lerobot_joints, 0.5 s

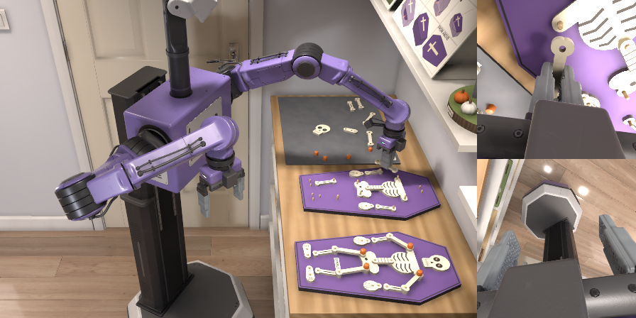R joints 154 73 58 129 76 128 -149, 344 -268 286, 0 0 -100, -38 -93 0, 94. L joints 120 8 -15 63 29 -67 -19, 611 393 67, -1 0 -100, -30 -95 0, 11. Torso joints 740. Base. Camera 866 -1117 1146, -39 71 -59, 88 48 -1
{"right_j1.pos": 153.9, "right_j2.pos": 72.6, "right_j3.pos": 57.6, "right_j4.pos": 128.6, "right_j5.pos": 75.8, "right_j6.pos": 128.1, "right_j7.pos": -149.3, "right_grip.pos": 100, "left_j1.pos": 119.9, "left_j2.pos": 8.2, "left_j3.pos": -15.0, "left_j4.pos": 63.4, "left_j5.pos": 28.9, "left_j6.pos": -67.3, "left_j7.pos": -19.4, "left_grip.pos": 11, "t1.pos": 740.2, "forward.pos": 0.0, "left.pos": 0.0, "turn_left.pos": 0.0}

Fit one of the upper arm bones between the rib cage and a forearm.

{"right_j1.pos": 153.8, "right_j2.pos": 72.5, "right_j3.pos": 57.6, "right_j4.pos": 128.5, "right_j5.pos": 75.9, "right_j6.pos": 128.1, "right_j7.pos": -149.3, "right_grip.pos": 100, "left_j1.pos": 116.2, "left_j2.pos": 8.4, "left_j3.pos": -14.5, "left_j4.pos": 57.8, "left_j5.pos": 29.7, "left_j6.pos": -68.9, "left_j7.pos": -16.4, "left_grip.pos": 0, "t1.pos": 740.2, "forward.pos": 0.0, "left.pos": 0.0, "turn_left.pos": 0.0}
